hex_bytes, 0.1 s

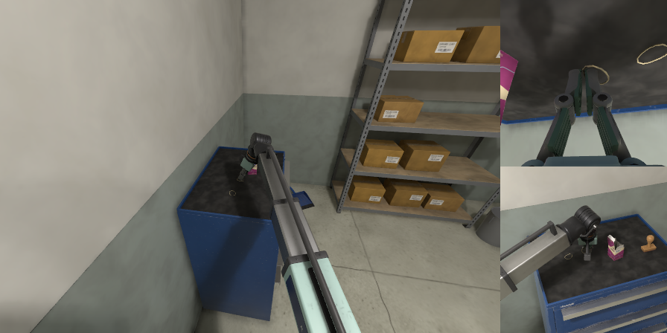R -39 557 788, -36 91 21, -46 2 -89, 4. Base. Camera 1495, 0 54 84, 100 0 0

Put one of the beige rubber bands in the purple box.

7B078772384C83175EF33800800800
